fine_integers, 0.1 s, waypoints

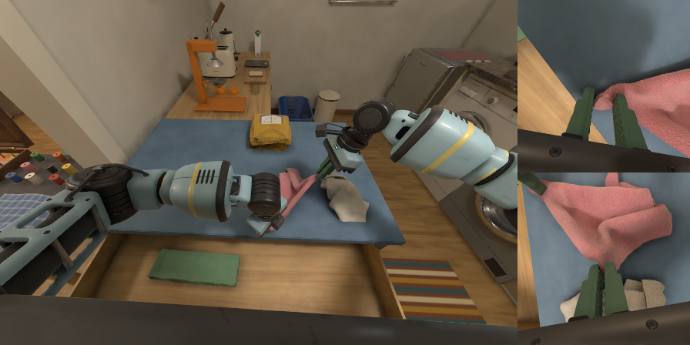R 549 -167 930, 0 31 -95, 99 15 5, 5. L 429 -17 815, 13 -10 -99, 76 -64 16, 23. Base. Head 3 48. Camera 181 4 1334, 67 3 -74, 5 -100 0
54936,-16731,92976,-18909,-22272,-3521,524,42882,-1707,81543,27169,12660,1125,2257,0,0,0,521,8384

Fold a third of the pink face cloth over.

55042,-16795,93039,-18772,-22374,-3501,706,43088,-1885,81338,27201,12632,1113,1758,1,-19,0,570,8375
